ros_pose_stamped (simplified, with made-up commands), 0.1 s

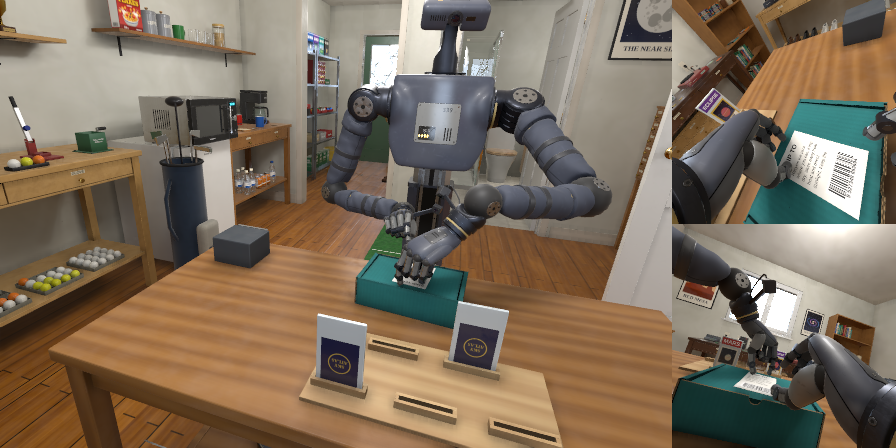R 402 -22 112, 83 26 -49, 54 -21 81, 17, tips 15 24 124, 15 69 126, 7 43 74, -10 40 66, -21 39 59. L 529 0 85, -11 -15 -98, -61 79 -5, 18, tips 7 -26 122, 15 -76 125, 6 -43 74, -10 -40 66, -21 -39 60. Base. Camera 1274 31 477, -90 -26 -35, -29 96 3
right_pose: {position: {x: 0.4018, y: -0.0217, z: 0.1124}, orientation: {x: 0.632, y: 0.588, z: 0.455, w: 0.219}}
right_gripper: {position: 0.0171}
right_thumb: {thumb_x: 0.0152, thumb_y: 0.0243, thumb_z: 0.1241}
right_index: {index_x: 0.0153, index_y: 0.0695, index_z: 0.1255}
right_middle: {middle_x: 0.0067, middle_y: 0.0434, middle_z: 0.0737}
right_ring: {ring_x: -0.0097, ring_y: 0.0399, ring_z: 0.0657}
right_little: {little_x: -0.0209, little_y: 0.0393, little_z: 0.0591}
left_pose: {position: {x: 0.5288, y: 0.0004, z: 0.0845}, orientation: {x: 0.321, y: -0.943, z: 0.052, w: 0.074}}
left_gripper: {position: 0.0185}
left_thumb: {thumb_x: 0.0074, thumb_y: -0.0263, thumb_z: 0.1216}
left_index: {index_x: 0.0148, index_y: -0.0763, index_z: 0.1251}
left_middle: {middle_x: 0.0060, middle_y: -0.0434, middle_z: 0.0739}
left_ring: {ring_x: -0.0100, ring_y: -0.0398, ring_z: 0.0658}
left_little: {little_x: -0.0212, little_y: -0.0392, little_z: 0.0595}
base: {forward: 0.0000, left: 0.0000, turn_left: 0.000}

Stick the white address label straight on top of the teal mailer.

right_pose: {position: {x: 0.4063, y: -0.0216, z: 0.1102}, orientation: {x: 0.633, y: 0.589, z: 0.453, w: 0.218}}
right_gripper: {position: 0.0173}
right_thumb: {thumb_x: 0.0150, thumb_y: 0.0244, thumb_z: 0.1242}
right_index: {index_x: 0.0152, index_y: 0.0696, index_z: 0.1255}
right_middle: {middle_x: 0.0066, middle_y: 0.0434, middle_z: 0.0738}
right_ring: {ring_x: -0.0097, ring_y: 0.0399, ring_z: 0.0649}
right_little: {little_x: -0.0207, little_y: 0.0393, little_z: 0.0592}
left_pose: {position: {x: 0.5316, y: 0.0033, z: 0.0708}, orientation: {x: 0.318, y: -0.944, z: 0.056, w: 0.073}}
left_gripper: {position: 0.0177}
left_thumb: {thumb_x: -0.0006, thumb_y: -0.0264, thumb_z: 0.1216}
left_index: {index_x: 0.0147, index_y: -0.0759, index_z: 0.1251}
left_middle: {middle_x: 0.0059, middle_y: -0.0434, middle_z: 0.0736}
left_ring: {ring_x: -0.0100, ring_y: -0.0398, ring_z: 0.0657}
left_little: {little_x: -0.0217, little_y: -0.0391, little_z: 0.0595}
